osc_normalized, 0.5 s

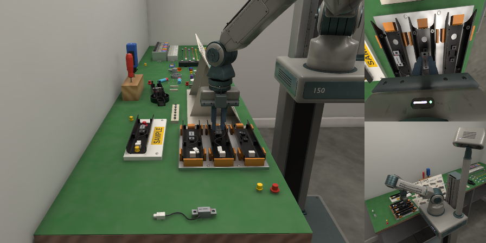R 225 -377 60, -1 0 -100, -3 100 0, 15. Base. Camera 1066 -452 446, -91 -4 -40, -4 100 -1

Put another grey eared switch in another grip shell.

[-0.004, -0.001, -0.006, 0.000, 0.000, 0.000, 1.00, 0.000, 0.000, 0.000]
